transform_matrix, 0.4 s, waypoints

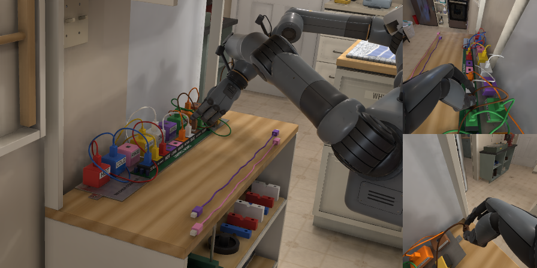R 648 -294 149, 37 51 -77, 63 -75 -19, 3, tips 16 33 123, 25 59 125, 6 45 64, -14 43 56. L 623 -36 71, 64 11 -76, 39 -90 20, 0, tips 17 -35 123, 24 -57 125, 6 -44 75, -13 -40 67. Base. Camera -201 1351 607, 47 -81 -34, -85 -53 8
right matrix: 0.678 0.633 0.374 0.648 0.416 -0.750 0.514 -0.294 0.606 -0.193 -0.772 0.149; gripper: 0.003; thumb: 0.016 0.033 0.123; index: 0.025 0.059 0.125; middle: 0.006 0.045 0.064; ring: -0.014 0.043 0.056
left matrix: 0.666 0.387 0.637 0.623 0.421 -0.901 0.106 -0.036 0.615 0.198 -0.763 0.071; gripper: 0.000; thumb: 0.017 -0.035 0.123; index: 0.024 -0.057 0.125; middle: 0.006 -0.044 0.075; ring: -0.013 -0.040 0.067
base: 0.000 0.000 0.000

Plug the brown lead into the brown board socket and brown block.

right gripper: 0.000; thumb: 0.018 0.040 0.122; index: 0.024 0.052 0.122; ring: -0.013 0.042 0.057
left thumb: 0.019 -0.056 0.116; index: 0.023 -0.037 0.116; middle: 0.006 -0.044 0.071; ring: -0.013 -0.040 0.063
